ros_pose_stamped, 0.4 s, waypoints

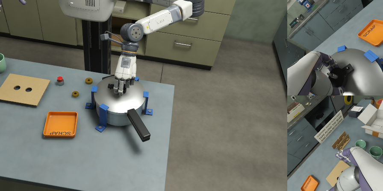R 483 -177 1155, 57 59 -58, 50 -80 -33, 96, tips 15 -12 123, 21 106 124, 4 106 125, -13 107 122, -28 104 102. L 578 278 936, 0 0 -100, -100 -1 0, 43, tips 15 -17 124, 24 -75 125, 6 -75 125, -9 -40 61, -21 -40 55. Camera 1412 413 1777, -69 -3 -72, -14 99 9
right_pose: {position: {x: 0.4828, y: -0.1766, z: 1.1548}, orientation: {x: -0.871, y: -0.170, z: -0.377, w: 0.264}}
right_gripper: {position: 0.0960}
right_thumb: {thumb_x: 0.0149, thumb_y: -0.0120, thumb_z: 0.1231}
right_index: {index_x: 0.0211, index_y: 0.1056, index_z: 0.1242}
right_middle: {middle_x: 0.0039, middle_y: 0.1063, middle_z: 0.1253}
right_ring: {ring_x: -0.0125, ring_y: 0.1067, ring_z: 0.1216}
right_little: {little_x: -0.0281, little_y: 0.1044, little_z: 0.1022}
left_pose: {position: {x: 0.5776, y: 0.2784, z: 0.9356}, orientation: {x: -0.709, y: 0.705, z: 0.000, w: 0.001}}
left_gripper: {position: 0.0426}
left_thumb: {thumb_x: 0.0148, thumb_y: -0.0174, thumb_z: 0.1244}
left_index: {index_x: 0.0240, index_y: -0.0751, index_z: 0.1255}
left_middle: {middle_x: 0.0057, middle_y: -0.0749, middle_z: 0.1251}
left_ring: {ring_x: -0.0095, ring_y: -0.0401, ring_z: 0.0606}
left_little: {little_x: -0.0209, little_y: -0.0397, little_z: 0.0547}

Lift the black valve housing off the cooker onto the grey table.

right_pose: {position: {x: 0.4827, y: -0.1766, z: 1.1548}, orientation: {x: -0.871, y: -0.170, z: -0.377, w: 0.264}}
left_pose: {position: {x: 0.5776, y: 0.2784, z: 0.9534}, orientation: {x: -0.709, y: 0.705, z: 0.000, w: 0.001}}
left_gripper: {position: 0.0276}
left_thumb: {thumb_x: 0.0159, thumb_y: -0.0346, thumb_z: 0.1214}
left_index: {index_x: 0.0229, index_y: -0.0661, index_z: 0.1244}
left_middle: {middle_x: 0.0057, middle_y: -0.0668, middle_z: 0.1232}
left_ring: {ring_x: -0.0094, ring_y: -0.0411, ring_z: 0.0571}
left_little: {little_x: -0.0210, little_y: -0.0407, little_z: 0.0524}
